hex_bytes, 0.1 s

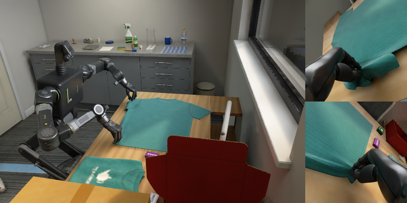R -250 851 1196, -1 100 0, 97 1 -24, 0, tips 15 39 125, 21 54 126, 1 50 126, -13 47 121, -27 49 109. L -195 824 1691, 0 100 0, -97 0 24, 0, tips 15 -38 125, 22 -50 126, 2 -47 125, -12 -47 122, -27 -49 110. Base. Camera 879, -2 45 89, 100 4 0

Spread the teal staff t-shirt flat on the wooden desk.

8018197D981A7EA800FFF8008008008008008008008008008008008008008008008027BD79F7E9819802FF3800800800800800800800800800800800800800800800800800800
